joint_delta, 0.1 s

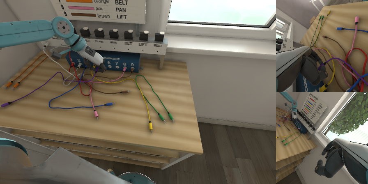R joints 80 96 -45 126 115 -55 -6, 433 -303 255, 16 23 -96, 76 59 27, 10, tips 17 29 106, 18 65 107, 6 44 74. L joints 111 73 -109 95 111 -58 -64, 511 385 50, 11 21 -97, -27 95 17, 0, tips 18 -36 106, 18 -56 108, 6 -45 62. Torso joints 206. Base. Camera 181 28 451, 56 23 -79, 38 -92 0

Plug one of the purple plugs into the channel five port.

R502501502500502498501501t500500500i500500500m500500500 L479459486434533523448500t502487493i503512492m500500500 T499 B500500500
